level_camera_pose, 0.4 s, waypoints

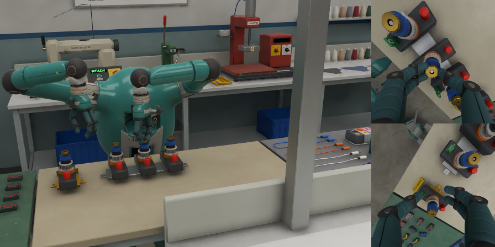R -384 508 1396, 0 100 0, 84 0 -54, 44, tips 0 -31 145, 12 30 146, -12 30 147. L -168 552 1426, 0 100 0, -38 0 -93, 17, tips 0 17 144, 12 -17 146, -12 -17 146. Base. Camera 688, 0 33 95, 100 1 0
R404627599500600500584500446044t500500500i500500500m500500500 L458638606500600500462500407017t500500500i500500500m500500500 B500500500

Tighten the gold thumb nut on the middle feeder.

L458638607500600499404499472002t500472485i500523490m500524489
